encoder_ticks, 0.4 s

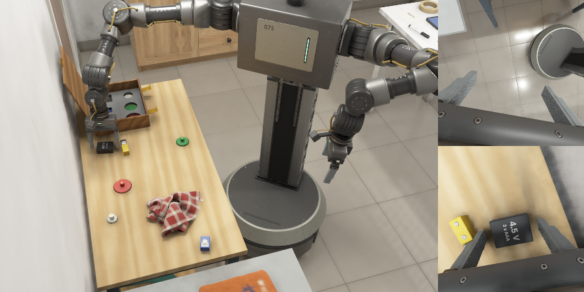R joints 91 69 -124 82 -44 8 -102, 493 -576 825, 22 11 -97, 45 -89 0, 86. L joints 118 42 -122 127 -59 8 -83, 441 252 1000, 4 -14 -99, -96 -27 0, 110. Torso joints 753. Base. Camera 1523 315 2111, -66 -26 -71, -38 93 1
3085,2838,640,2984,1552,2133,893,86,3391,2530,657,3492,1373,2139,1107,110,753,0,0,2048

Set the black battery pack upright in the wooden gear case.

3086,2837,639,2982,1551,2137,887,37,3391,2530,657,3492,1373,2140,1107,110,753,0,0,2048
